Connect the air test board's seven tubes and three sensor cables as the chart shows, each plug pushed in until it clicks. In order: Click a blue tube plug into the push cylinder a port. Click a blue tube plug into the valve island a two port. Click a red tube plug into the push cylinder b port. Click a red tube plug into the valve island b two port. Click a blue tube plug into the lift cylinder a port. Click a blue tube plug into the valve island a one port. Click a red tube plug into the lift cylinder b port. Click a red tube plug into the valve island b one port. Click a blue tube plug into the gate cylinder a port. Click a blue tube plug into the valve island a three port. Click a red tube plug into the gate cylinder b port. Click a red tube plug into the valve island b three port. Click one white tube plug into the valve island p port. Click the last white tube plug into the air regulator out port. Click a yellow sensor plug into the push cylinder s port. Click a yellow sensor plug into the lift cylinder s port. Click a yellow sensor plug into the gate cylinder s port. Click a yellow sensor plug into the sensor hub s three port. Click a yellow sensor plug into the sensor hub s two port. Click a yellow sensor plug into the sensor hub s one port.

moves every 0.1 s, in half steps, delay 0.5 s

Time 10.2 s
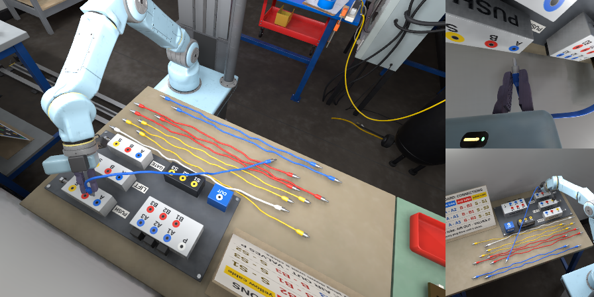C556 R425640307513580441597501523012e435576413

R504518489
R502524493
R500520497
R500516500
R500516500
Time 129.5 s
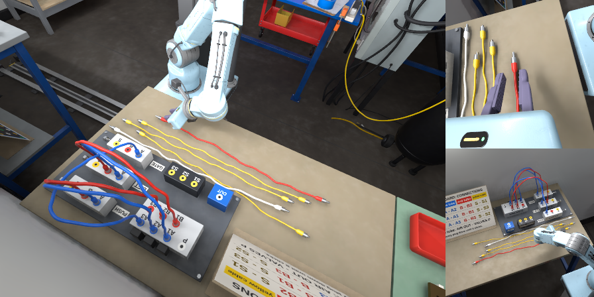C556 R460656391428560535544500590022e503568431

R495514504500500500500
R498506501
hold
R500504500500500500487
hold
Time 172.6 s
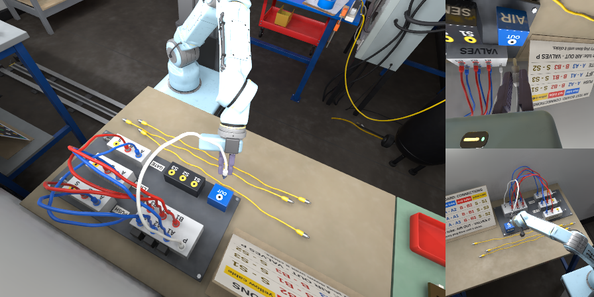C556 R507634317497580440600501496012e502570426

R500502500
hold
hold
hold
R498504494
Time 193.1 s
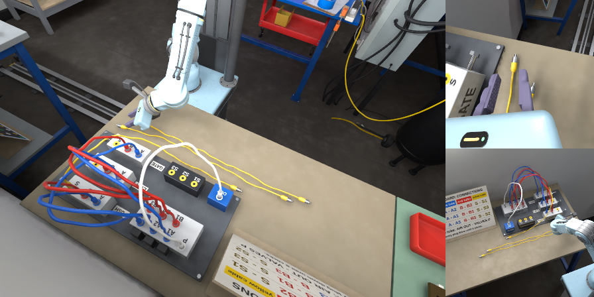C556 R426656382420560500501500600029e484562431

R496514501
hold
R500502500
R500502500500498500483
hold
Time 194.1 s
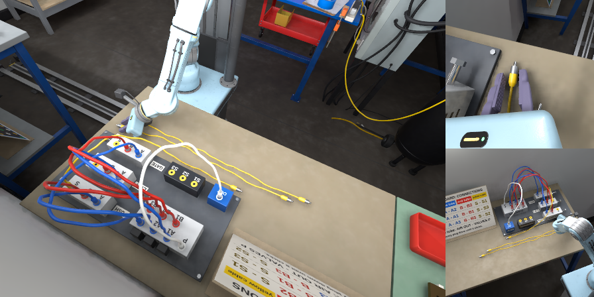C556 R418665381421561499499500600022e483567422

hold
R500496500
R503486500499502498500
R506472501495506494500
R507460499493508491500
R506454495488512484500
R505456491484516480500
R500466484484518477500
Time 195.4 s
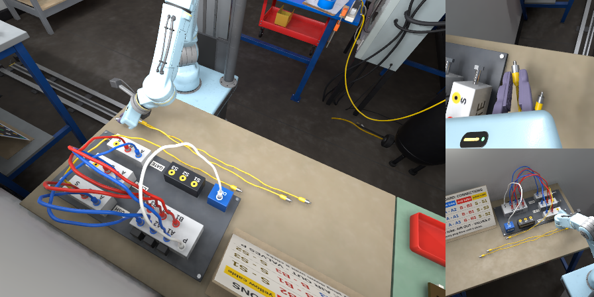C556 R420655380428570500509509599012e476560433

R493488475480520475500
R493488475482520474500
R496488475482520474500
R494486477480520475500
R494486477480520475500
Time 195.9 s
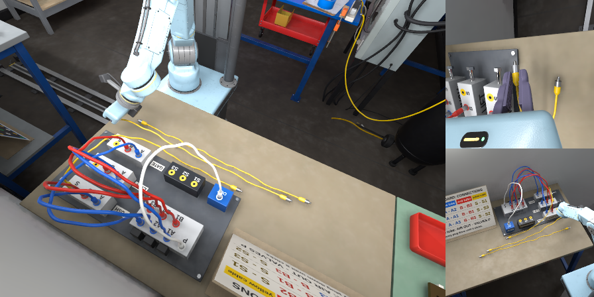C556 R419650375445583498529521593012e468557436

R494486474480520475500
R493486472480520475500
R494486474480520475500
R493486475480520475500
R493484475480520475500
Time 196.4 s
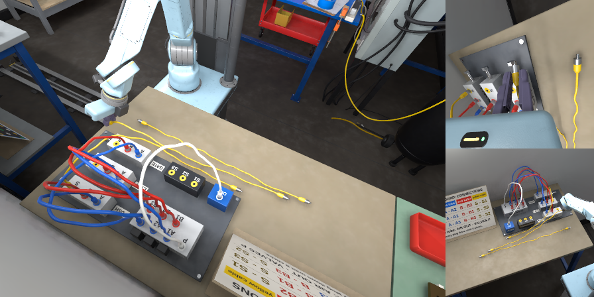C556 R417646367467594489554528579012e461557437

R493484475479520473500
R493484472479520473500
R494484474480520475500
R494486474480520475500
R495488468480520475500
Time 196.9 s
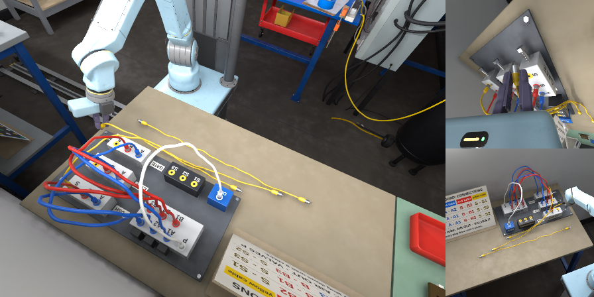C556 R415642360486596476575526561012e455557438

R498496458483518475500
R503506449484516477500
R509512444485516481500e489518467
R512518447488512484500
R511520456490508490500
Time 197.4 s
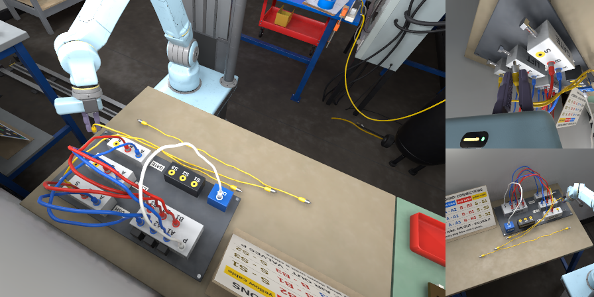C556 R414638353503591458590516541012e449557438

R504516473493506495500
R504512489
R502506496
R500504500
hold
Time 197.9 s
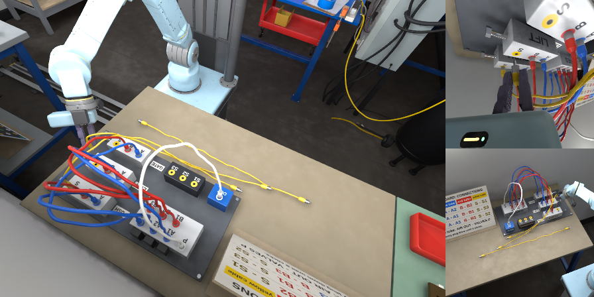C556 R415639340512583445597503526012e445562431

R500500500
hold
hold
hold
R502504493498500497500
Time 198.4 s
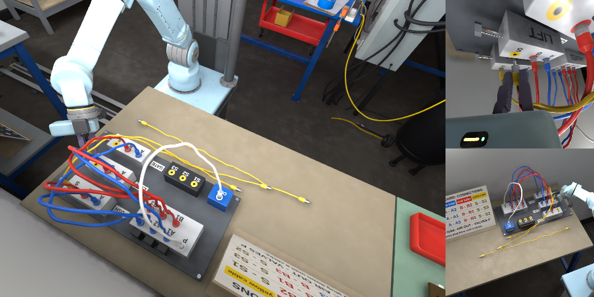C556 R416643335513580442597501523012e443563428

R503508488495500497500
R501510489495502497500
R501508494496502498500
R500510497
R500514500
R500514500
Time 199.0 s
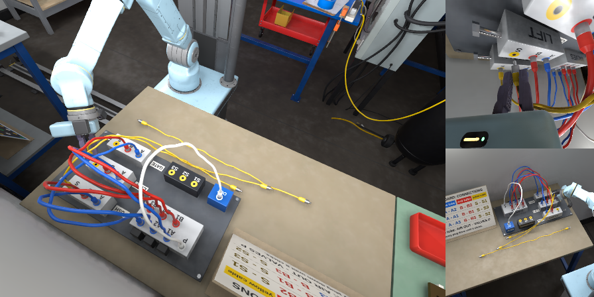C556 R416644334514579441597500523012e443564428

R500512500
R500514500
R500518500
R500522500
R500524500
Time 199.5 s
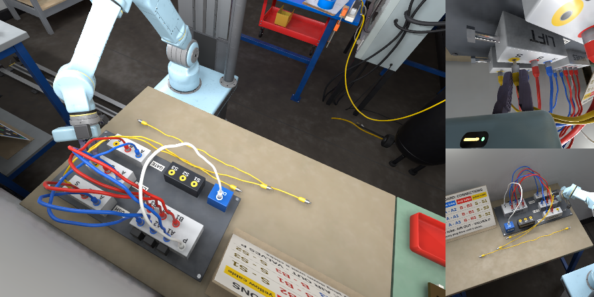C556 R416647333514578439598500522012e441565427

R499522498
R500516500
hold
hold
R500508500502500499514
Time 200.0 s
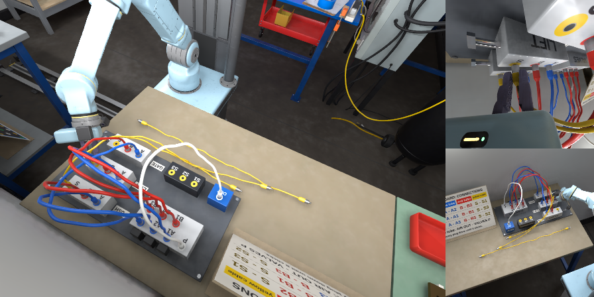C556 R416649333514577438598501522012e439565426

R500502500502500499509
R500496500
hold
R501496504499500498500
R500494510500500500503
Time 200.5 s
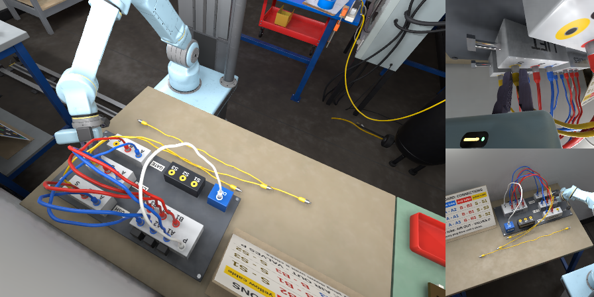C556 R416649333514577437598500522013e439566426

R496486524
R494478538501498502503
R488470553505496506500
R487468561510494510500
R494468569516490513500
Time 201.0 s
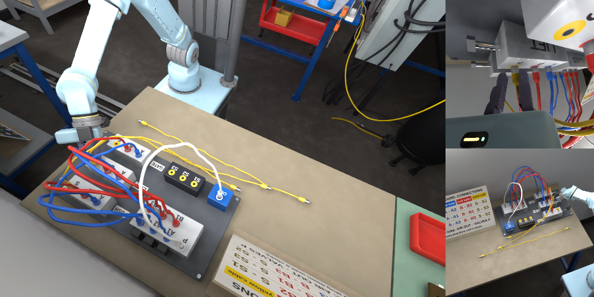C556 R416649334514577437598500522021e439566427

R501470576518488516500
R516478582519488518500
R528486583519488518500
R533492576522488518500
R533500561522486518500
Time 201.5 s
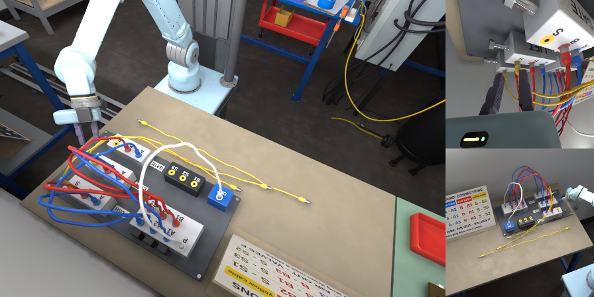C556 R414642347512581442597504526026e442560436

R531508542523484520500
R530512528526484523503
R526516517527484524500
R525516516524484524500
R524514514526484523500
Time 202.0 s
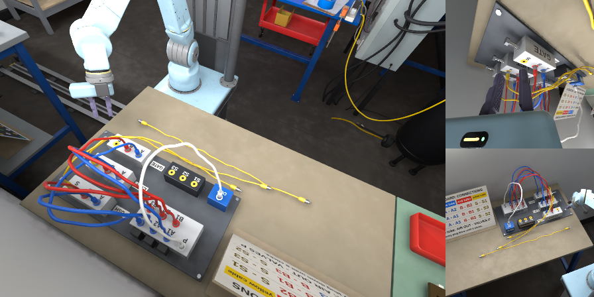C556 R420637368503591459592514538026e453553451

R524514514527484524500
R523514513526484526500
R524514514526484523500
R524514514526484523500
R523514513526484523500
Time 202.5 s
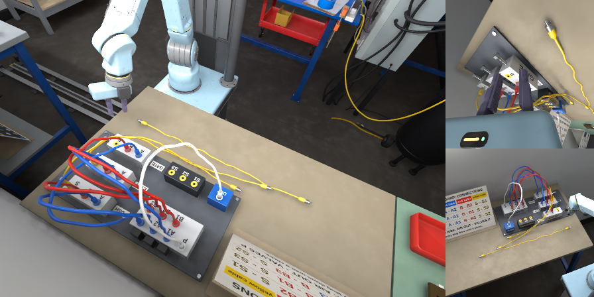C556 R428641375488597481581521555029e458552452

R523512513526484523500
R523512513526484523503
R524512514526484526500
R524512511524484524500e533512471
R524512511526484523500
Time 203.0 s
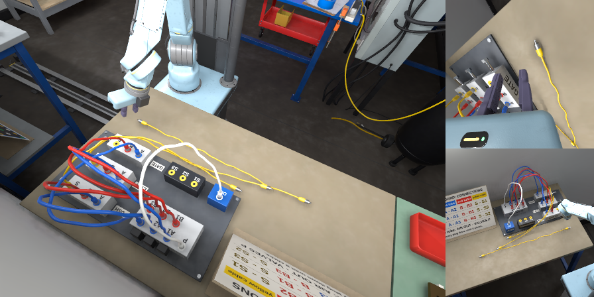C556 R434644379467594502566522572029e462553447

R523512513527484524500
R520510512526484523500
R522510511525484521500
R517516509521486519500
R510520510517490518500
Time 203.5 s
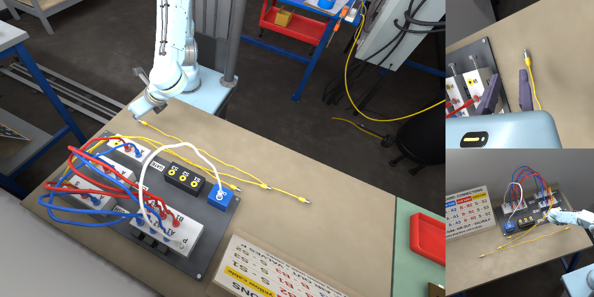C556 R440647382446582517549515586032e469556440

R500520510512494511500
R496520508508496507500
R492518503
R494514502
hold
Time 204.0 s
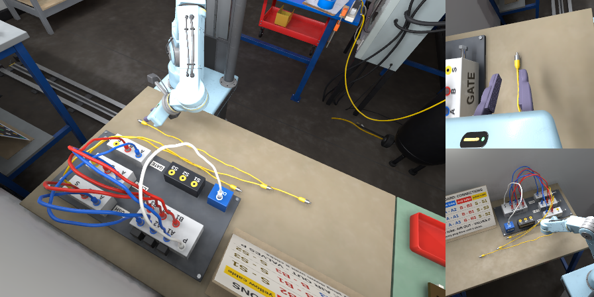C556 R446651385428565524534503594032e477560431

hold
hold
R492506499500504500492
R482514499499508498487
R470524501500512497500
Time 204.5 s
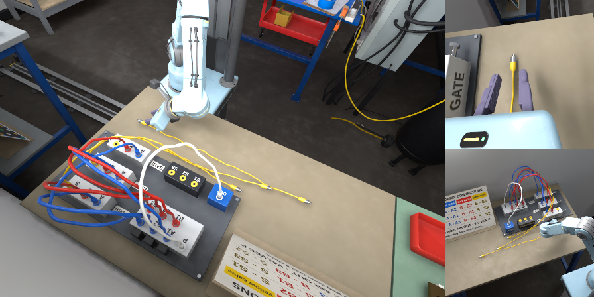C556 R445655386424560526532500595032e480563427

R464530503500516497500
R470534501499514498500
R480530503499508498500
R490522503
R494514502
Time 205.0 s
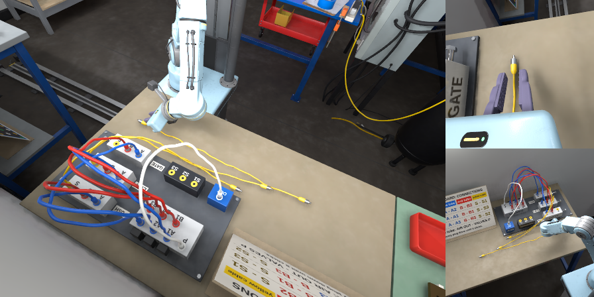C556 R442658386426561528536500593019e479564425

R500506500
hold
R501504502500500500490
R501504502500500500490
R501504502502500499490
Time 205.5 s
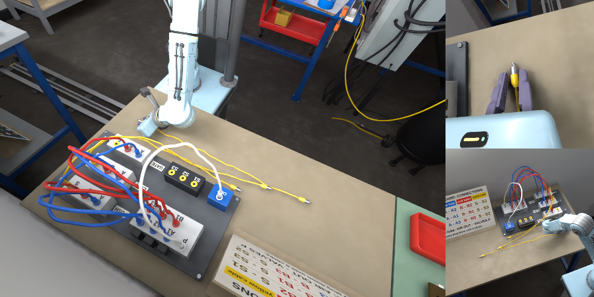C556 R436665387429562534544500590019e476568419

hold
hold
hold
hold
hold
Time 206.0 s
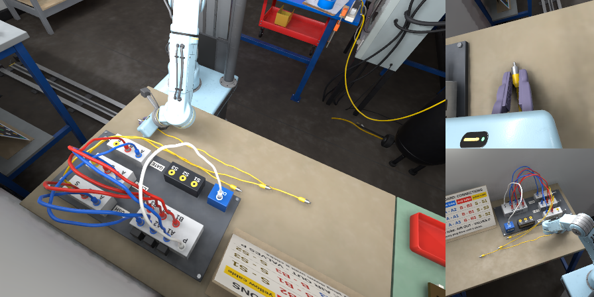C556 R436665387429561534544500590012e476568418

hold
hold
hold
hold
hold
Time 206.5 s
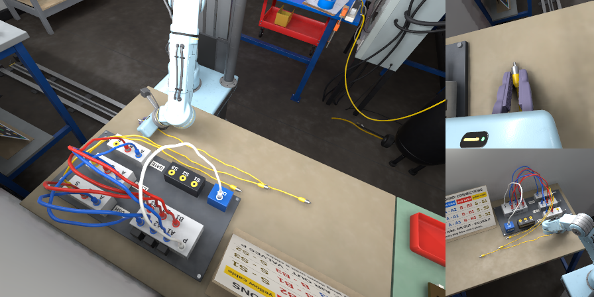C556 R436665387429561534544500590012e476568418

hold
R501498502499500498500
R503488500
R503472498496502495500
R506460495490506490500
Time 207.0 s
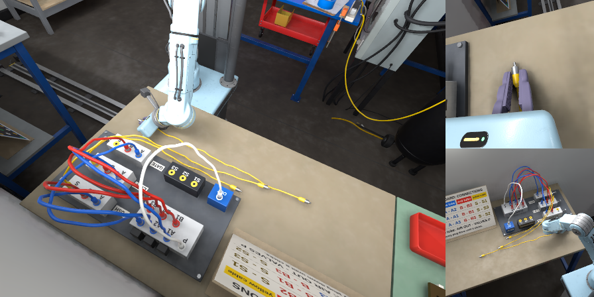C556 R436665387429561534544500590012e476568418

R505454493484510487500
R501456492480512485500
R496464488477514480500
R492474486474514477500
R488484484473514478500
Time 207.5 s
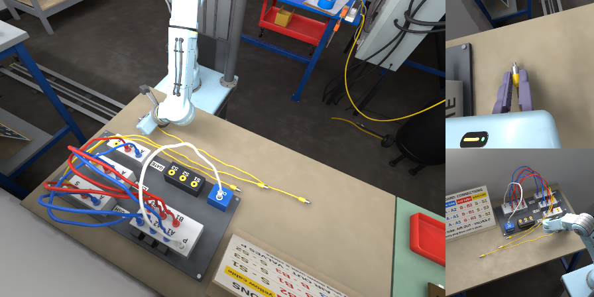C556 R436661387431565534545501589012e475566421

R486488486474516480500
R486486486475516479500
R488486484474514477500
R488486484473514478500
R486486483474514480500
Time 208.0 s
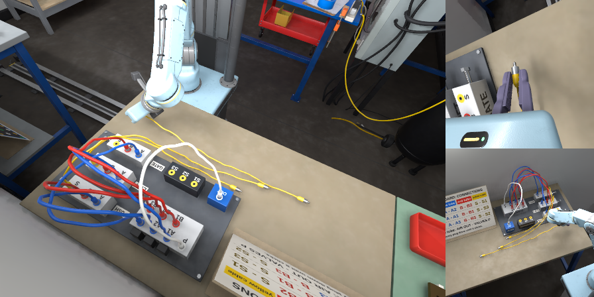C556 R436652384448581525557511582012e469559433

R485486484474516480500
R486486486473516478500
R486486486473514478500
R486484483474514477500
R486484483474514477500
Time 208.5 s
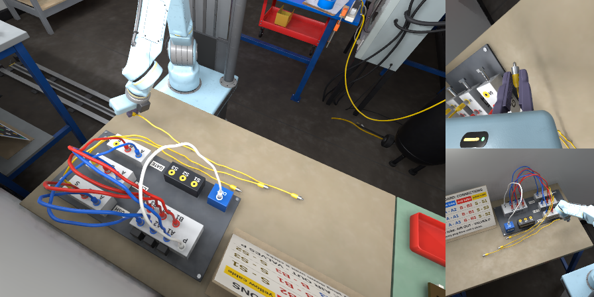C556 R432648380468594509570517569012e463555441

R486484483473516478500
R486484483474516480500
R485482484475514479500
R485482484474514477500
R486484483473514478500
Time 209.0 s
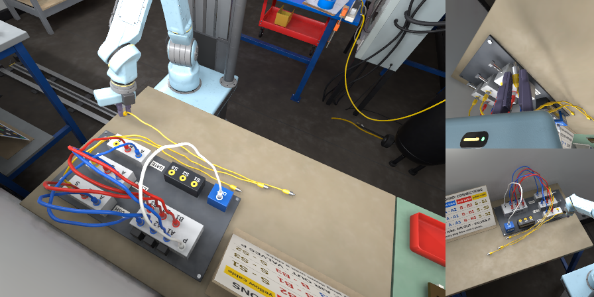C556 R428644375488598487583517553012e458553448

R490488475474514480500
R494494464477514480500
R501506453478512482500
R507514448480512485500
R510518451484510487500
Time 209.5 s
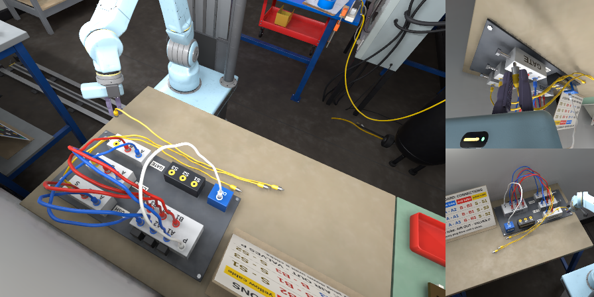C556 R424640371502594466592511539012e455552452

R510518458490506490500
R507514474
R506510488497500500500
R503508498
hold
